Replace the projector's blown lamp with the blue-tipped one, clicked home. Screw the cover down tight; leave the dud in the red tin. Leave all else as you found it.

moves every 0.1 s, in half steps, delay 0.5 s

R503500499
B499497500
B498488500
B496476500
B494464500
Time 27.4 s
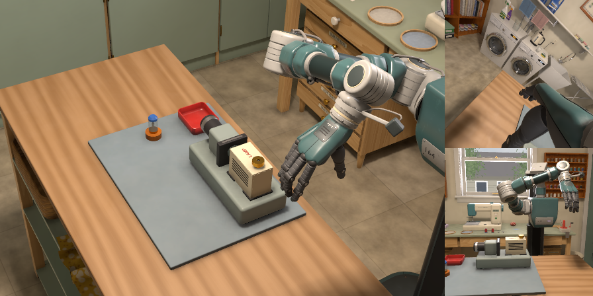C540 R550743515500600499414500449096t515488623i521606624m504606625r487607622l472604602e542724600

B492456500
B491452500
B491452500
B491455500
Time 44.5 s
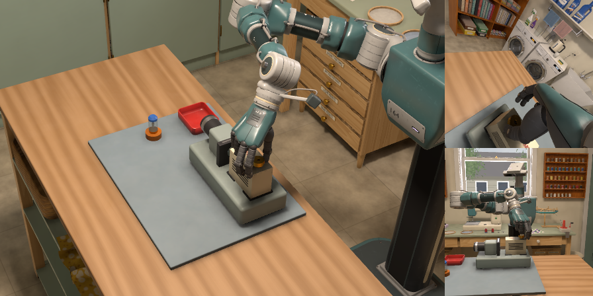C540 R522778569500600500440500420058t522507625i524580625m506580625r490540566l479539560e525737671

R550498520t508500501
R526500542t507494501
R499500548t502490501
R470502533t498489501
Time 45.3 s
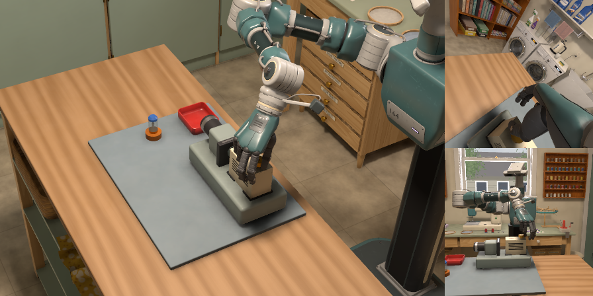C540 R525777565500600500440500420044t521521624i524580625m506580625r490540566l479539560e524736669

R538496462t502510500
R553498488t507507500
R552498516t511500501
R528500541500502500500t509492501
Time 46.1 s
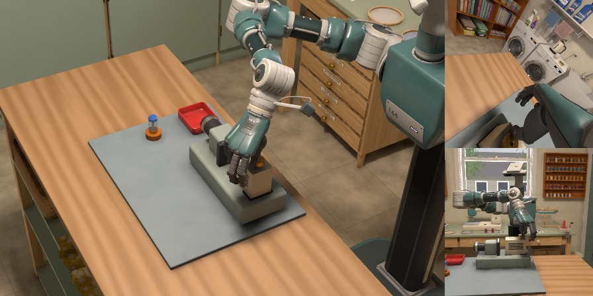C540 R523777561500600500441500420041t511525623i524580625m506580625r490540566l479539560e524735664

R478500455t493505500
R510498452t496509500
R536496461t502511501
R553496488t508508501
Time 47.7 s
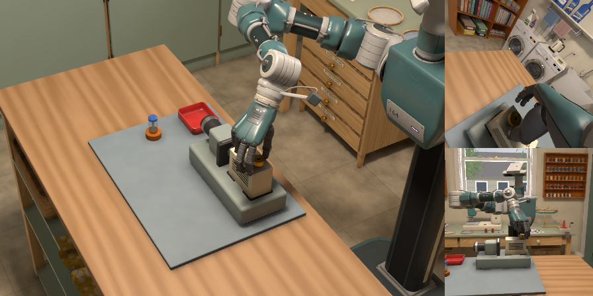C540 R524777569500600500440500420054t517511625i524580625m506580625r490540566l479539560e525736671

R461498474
R475498457t499507499
R508500451t501508499
R538498462t503505500
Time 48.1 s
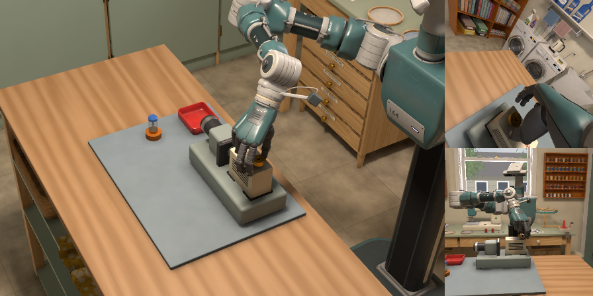C540 R524777569500600500440500420053t516512625i524580625m506580625r490540566l479539560e525737671

R553498495
R547498523t502499500
R523498543t500497500
R499500548t499496500
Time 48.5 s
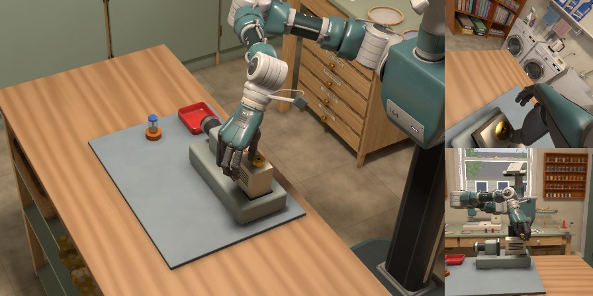C540 R516777563501600500440501420052t513513624i524580625m506580625r490540566l479539560e524736664

R495500533t497497500e506500535
R499500513
R504500500
hold
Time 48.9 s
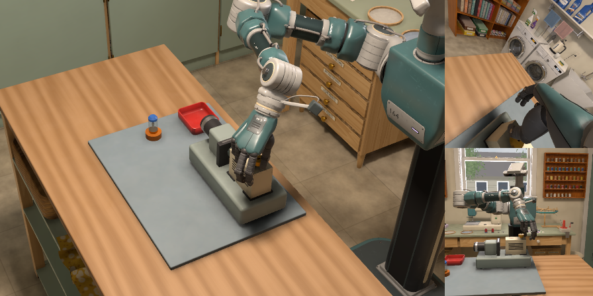C540 R526777563500600500440500420049t517517624i524580625m506580625r490540566l479539560e524736666

hold
hold
Rt500503500i500497500m500497500
R505500504t500509500i500492500m500492500
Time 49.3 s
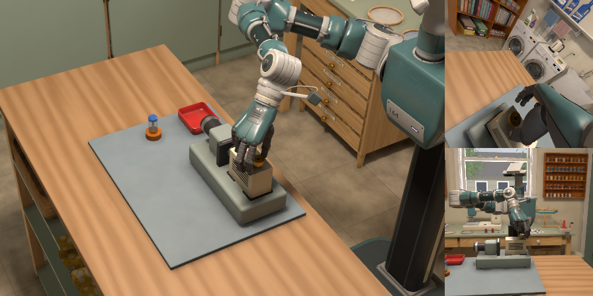C540 R524777569500600500440500420052t515513624i524580625m506580625r490540566l479539560e525735671

R508500508t500512500i500488500m500488500
R509500508t500511500i500488500m500488500
R510500507t500497500i500489500m500488500
R507500503t500499500i500502500m500501500
R504498502t500510498i499498499m500497498r500500498l500501498
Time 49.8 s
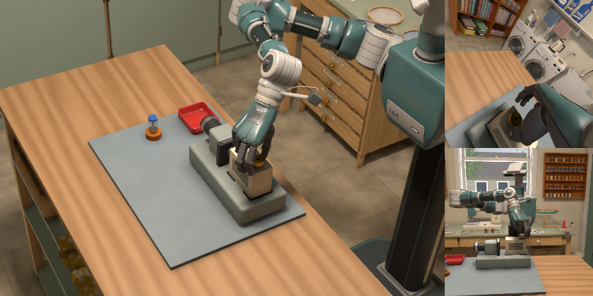C540 R525777569500600500440500420049t515514624i524579625m506578625r490540566l479539560e525735671

R504498502t501519496i499495498m500495497r500500497l500500497
Rt501520495i499491498m500492497r500500497l501500497
R503500499500498500500t501515496r500500497l501500497
Rm500492498r500500497
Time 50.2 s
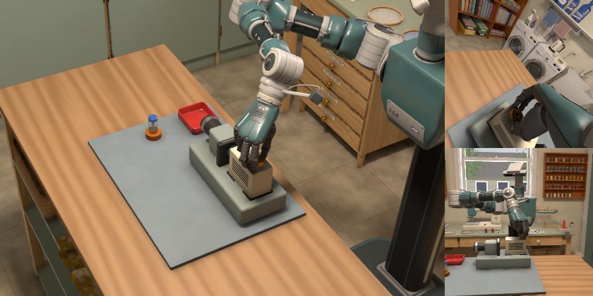C540 R526777571500600500440500420028t515521624i524564625m506564625r490540566l479539560e525736673

R503498499500496500500t501509498i499496499m500495499r500500497l500500498
R503498499500492500500r500500497l500500498
R503500499500478500500l500501498
R503500499500460500500r500501498l500501498
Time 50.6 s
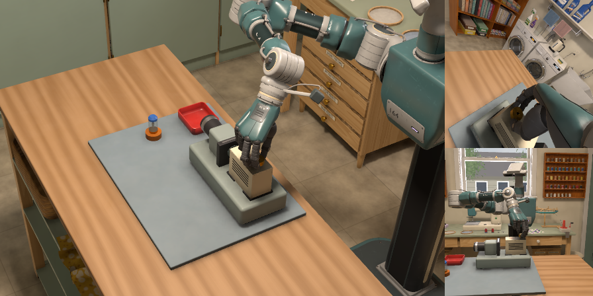C540 R526777572500600500440500420021t515529623i524564625m506564624r490540563l479539557e525736673

R503500499500440500500
R504500500500422500500
R503500499499410502500t500511498m499495498r499501498l500501499
R503500499499406502500t500513497i499494499m499494498e491528481
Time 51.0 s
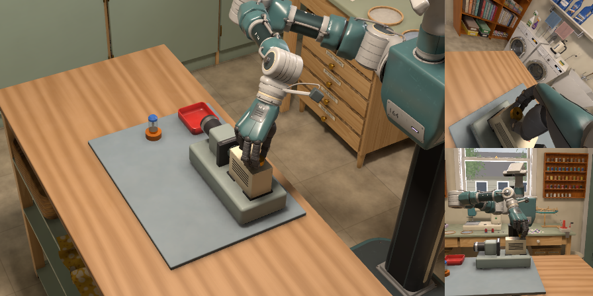C540 R526777571500600500445500417021t516528624i523564625m506564625r490540559l479539554e525737674

R505500498500412500500t501515496i499493498m500492497l500501499
R505500498500426500500r500502499l500501499
R503500499498444499500t501517495i499491498m500491497
R504498500499466502500
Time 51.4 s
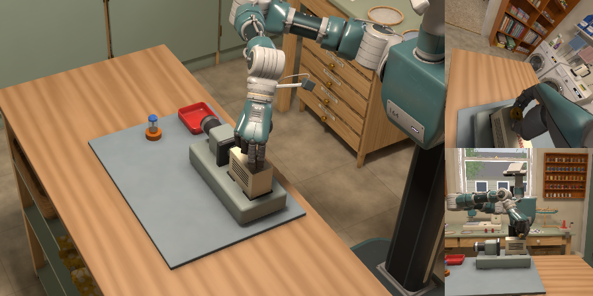C540 R526777572500600501491501400021t516528624i523564625m506564625r490541558l479540552e525743676

R504494500499482502500
R504494500500488500500t499512497i499495499m500494498
R503496499502492501500
hold
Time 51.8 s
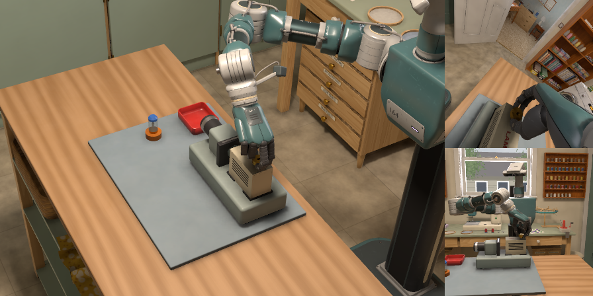C540 R526777571500600500549500413020t516528624i523563625m506563625r490543556l478542551e523748669

R503498499t500512497i499494498
hold
hold
R503488499
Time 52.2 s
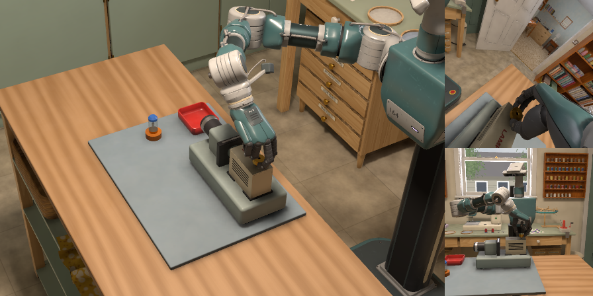C540 R527776571501600500561499421020t515528624i524563625m506563625r490543556l478542551e522748666

R501472498500502500500
R496452494500514500500e503472499
R484442487500532500500e504460500
R457462468500558500500
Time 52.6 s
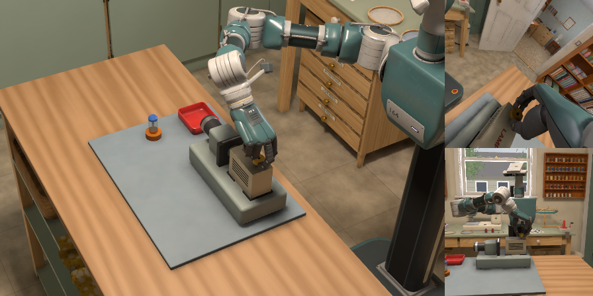C540 R527776571500600500562500421021t515528624i523563625m506563625r490543556l478542551e522748666

R433494449500580500500
R423516442500594500500t501513496m500493497
R424530443499598502500t501515496i499494498m500492497e502474479
R433546449499594502500t501517495i499493497m499491496e502476470
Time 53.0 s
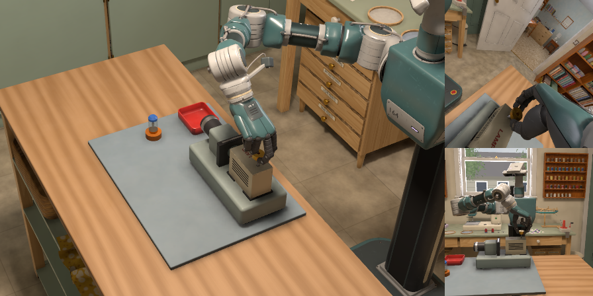C540 R525769571500600500555500417021t515528624i523563625m506563625r490543556l478542551e523742666

R444564458499582502500t501518495i499492498
R463584471499554502500i499492498
R479598482499528502500
R492604494501512503500e493540491
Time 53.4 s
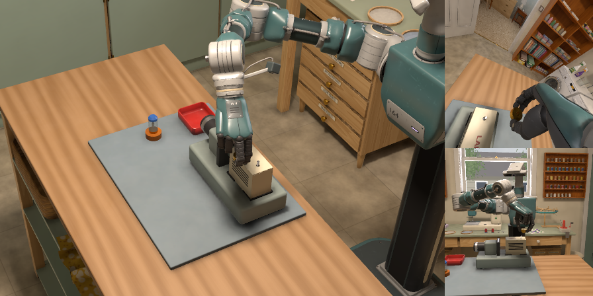C540 R511768560501600501497501400020t515528624i523563625m506563625r490543556l478542551e523737662

R503604499t501514496i499493498m500492497e494540493
R506594501499500502500t501512496i499494498m501493497e496540500
R504580500t501512497i499495498
R503558499t500512497
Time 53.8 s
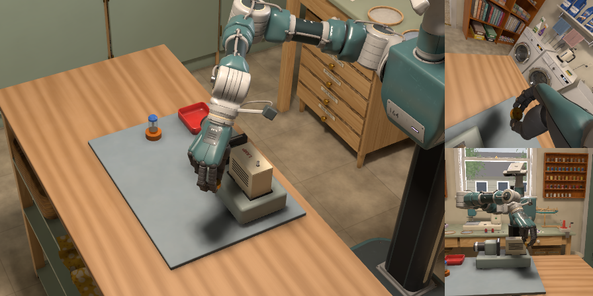C540 R500783552501600500449501414020t515528624i524563625m505563625r490543556l478542551e522739655

R503538499m500494498
R502520501
R502512501
hold
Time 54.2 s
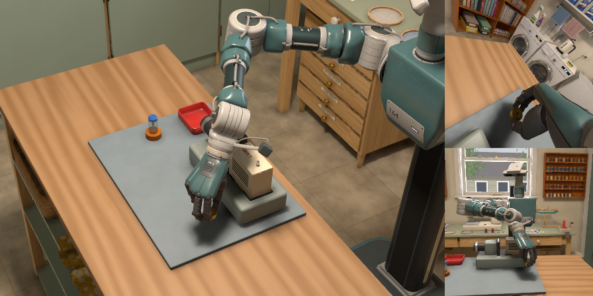C540 R499805552500600500446500416020t515528624i524563625m506563625r490543556l478542551e521748655

hold
Rt500510498i499496499m499495498
Rt500503500i500499500m500498500
Rt500499500i500501500m500501500
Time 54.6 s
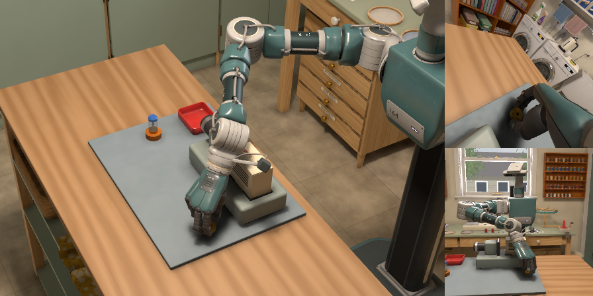C540 R499813552500600500446500416021t515527624i524563625m507563625r490543556l478542551e521751654

Rt500499500i500501500
R503492499t500499500i500502500m500502500
R503478499t500498500i500503500m500503500
R503454499t500495500i500506500m500508500r500499501l500499501
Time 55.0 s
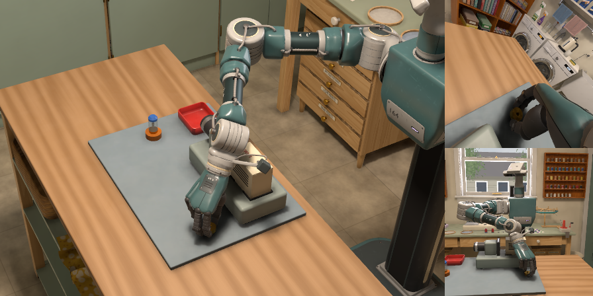C540 R499813552500600500446500416021t515527624i524563625m506563625r490543556l478542551e521751654

R504432500500504500500t500490500i500511500m500513500r500499502e502468501
R504412500500510500500t500486500i500516500m500516500r500498506l501498505e504454500
R503400499500516500500t500483500i500518500m500517500r500499504l501499503e506450496
R503396499500520500500t500483500i500517500m500516500r500497504l501499506e508446491
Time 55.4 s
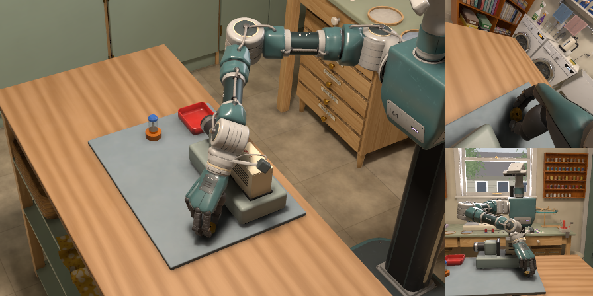C540 R499811552500600500446500416026t515525624i524566625m506565625r490543556l478542551e521750654

R504396500502524501500t500490500r500499505
R512398507502526501500l500499504
R523404517500528500500t500499500r500501503
R544426534500528500500
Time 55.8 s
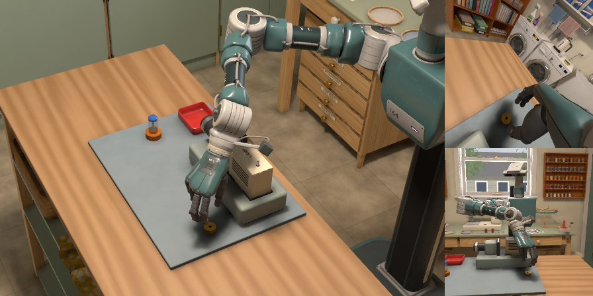C540 R499793552500600500440500420058t515510625i524583625m507583625r490541560l478540555e522741655

R561452550500528500500e514460532
R571478562500526500500e514468543
R576502566501522498500
R575524563503518499500
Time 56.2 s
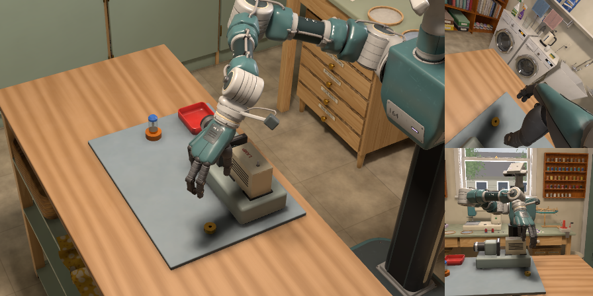C540 R501771554500600500426500433078t515500625i524593625m507593625r490540565l478539559e525729654

R566536555503514499500
R542542534
R520542513
R507532503
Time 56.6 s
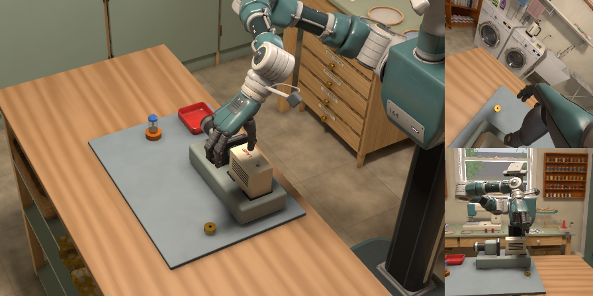C540 R515766566500600499414499448079t515500625i524593625m507594625r490540566l478539559e528723663

R503516499
hold
R504500500
Re503494503
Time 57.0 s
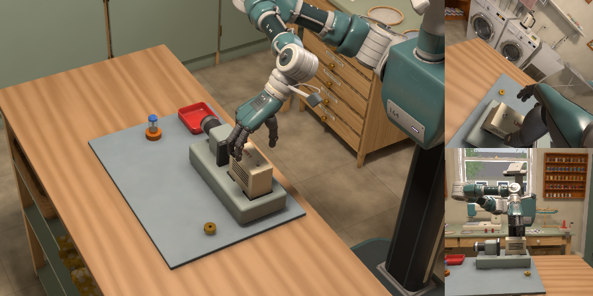C540 R524774575500600500411500454079t515500625i524593625m507594625r490540566l478539559e527725668

hold
hold
R503526499t500501500i500496500m500497500
R503548499500498500500t500504500i500494500m500495500
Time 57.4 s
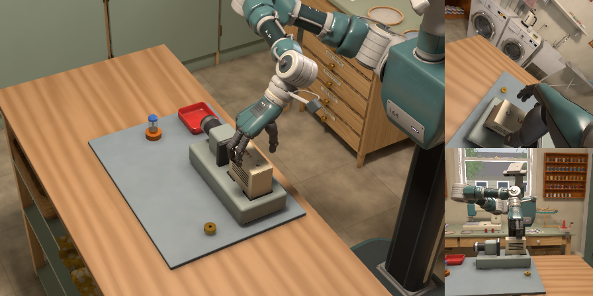C540 R524776575500600500411500454079t515500625i524593625m507594625r490540566l478539559e527726668

R503548499i500494500m500495500
R503534499499498502500t500503500i500494500m500495500
R504518500t500503500i500494500m500495500
Rt500503500i500494500m500495500
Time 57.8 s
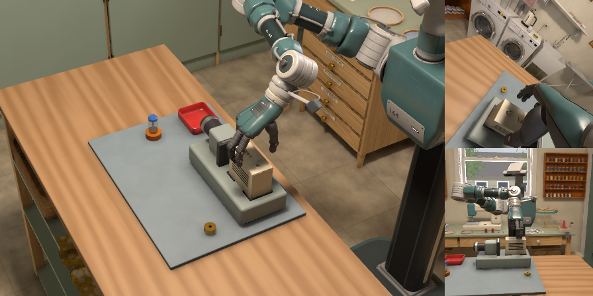C540 R525778575500600500411500454078t515500625i524593625m507593625r490540566l478539559e527726668

R503500499t500503500i500495500m500495500
Rt500504500i500495500m500495500
Ri500500501m500495500
Rt500504500i500501500m500495500
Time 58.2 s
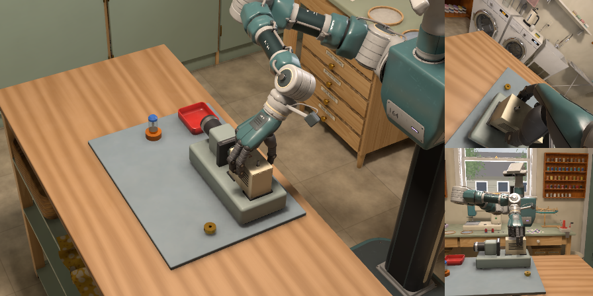C540 R525786575500600500412500452066t515504625i524584625m506586625r490540566l478539559e526730667

Rt500504500m500499500
Rt500504500
Rt500500499
Rt501512499i499493500m500492499r500500499l501500499
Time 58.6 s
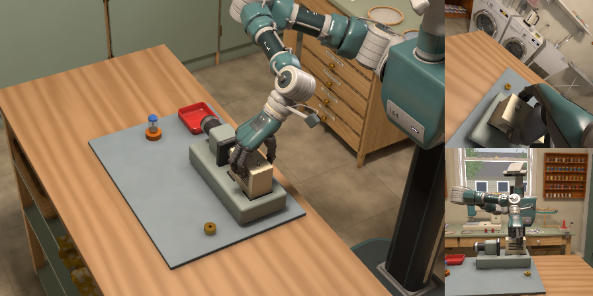C540 R524786575500600500412500453057t515508625i524580625m506580625r490540566l478539559e526730667

Rt502525496i499487499m499486497r500500497l501500497
Rt503536492i499482497m499481494
Rr500500497l501500497
Rt503537491i498481497m500480494r500500497l501501497
R503498499
R503490499r500500497l500500498
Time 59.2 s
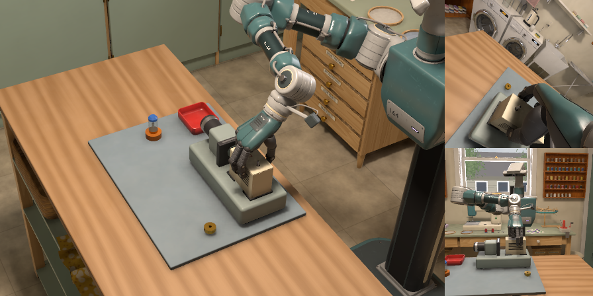C540 R524786575500600500412500453052t515512624i523579625m506579626r490540565l479539559e526730667

R503480499t503537490i499482496l500500498
R504466500r500501497l500500498
R504452500e508476506
R503426499e513464506
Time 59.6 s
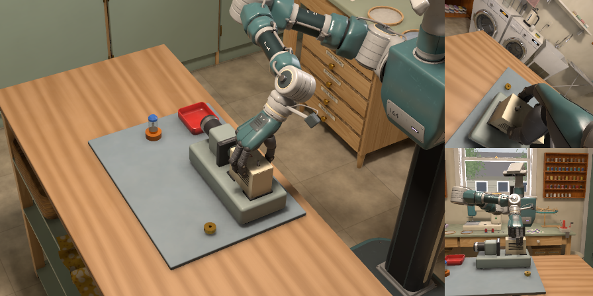C540 R524786575500600500412500452050t515513624i523578625m507578625r490540561l479540555e526730667

R501404498r499501499l500501499e515460505
R496394498e516462503
R485400495e513468499
R453432488r500501499l500501499e505484493
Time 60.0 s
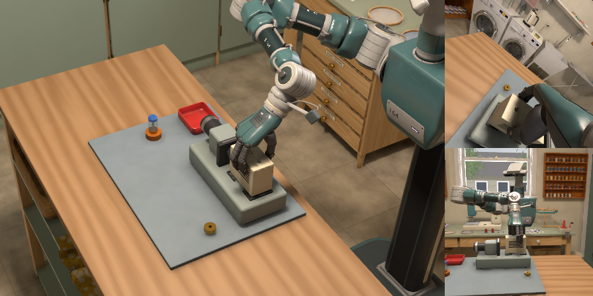C540 R525781575500600500412500453050t515513624i524577625m507578625r491541558l479540552e527727668

R419468480e497502488
R401498477e490516483
R400516478e487524479
R408538480e485530478
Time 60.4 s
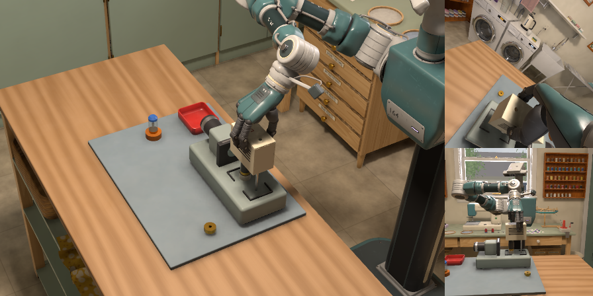C540 R524761574500600500412500452050t515513624i524577625m507578625r490542557l479541551e530719668

R421558481
R445580487
R468598493
R488606497e487544501
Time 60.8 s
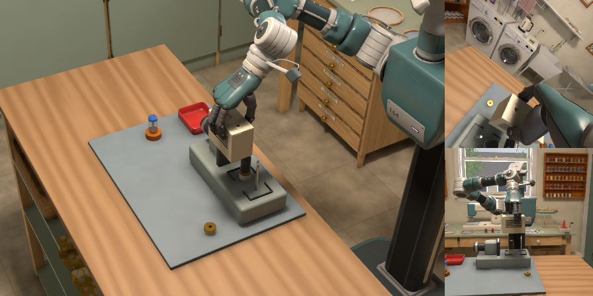C540 R506755570501600500412501452050t515513624i524577625m507578625r490542556l478541551e529721664

R498604499
R504598500
R504590500
R504564500
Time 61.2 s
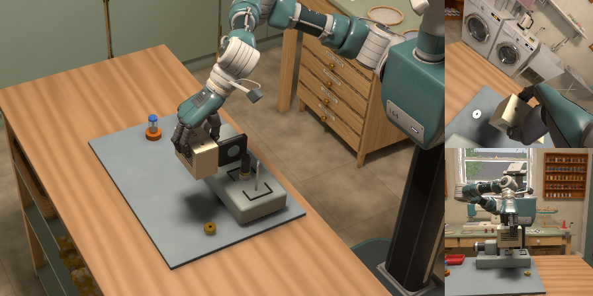C540 R490770567501600500412501452050t515513624i524577625m507578625r490542556l478541551e525730661

R504540500e497514497
R503522499
R503512499
hold
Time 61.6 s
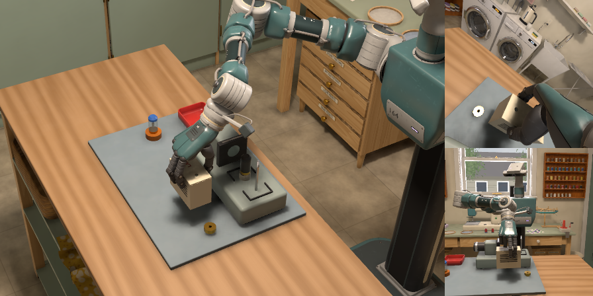C540 R489792567500600500412500452050t515513624i524577625m507578625r490542556l478541551e523739662

hold
Rt502529494i499487498m499485496
Rt500510499i499495499m500495499
Rt500499500i500501500m500501500
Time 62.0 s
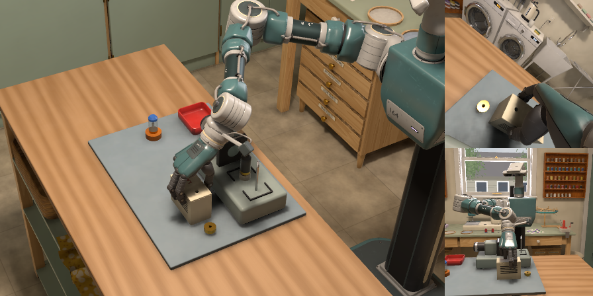C540 R489801567500600500412500452050t515513624i524577625m507578625r490542556l478541551e522741661

R503500499t500499500i500501500m500501500
Rt500499500i500502500m500502500
Rt500499500i500502500m500502500
R503490499t500495500i500505500m500505500r500499501l500499501
R503476499t500495500i500507500m500506500r500497503
R502452501t500497500i500504500r500499506l500499504
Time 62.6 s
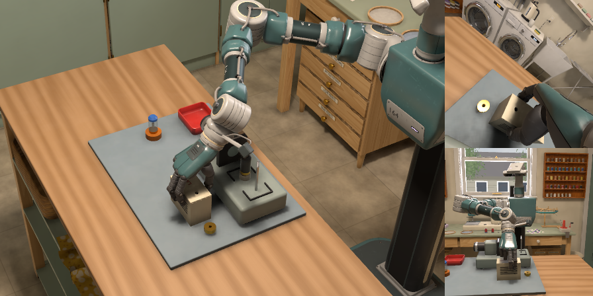C540 R489801567500600500412500453053t515511624i524579625m507579626r490542556l478541551e522741661

R504428502t500501500m499502500r500499505
R510408502l501499506e509458504
R519402506r500500502
R540410518r500500502l501499504
R563430532r500500502l500500502
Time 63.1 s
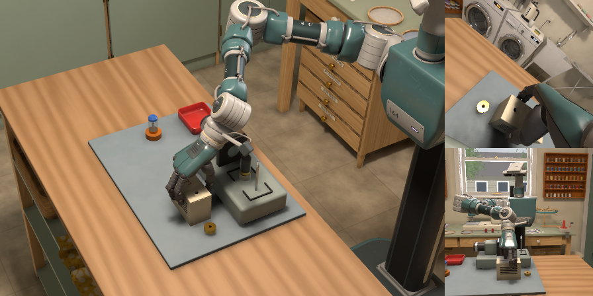C540 R489798567500600500412500453065t515506624i524585625m507585626r490540558l478541552e523739661

R580460541r500500502
R592486544r500500502e514486548
R596504546e513492545
R590514544e511498540
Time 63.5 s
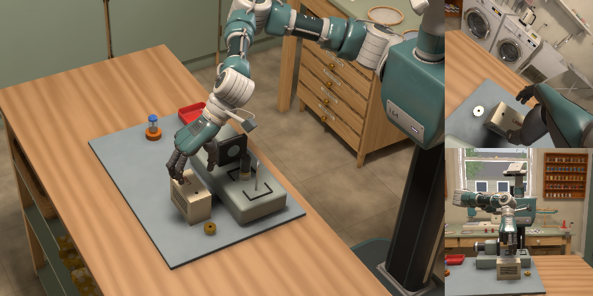C540 R492778568500600500412500453064t515507624i524586625m506586626r490540563l479539558e525731664

R563528530
R534536513
R512530503
R504516500
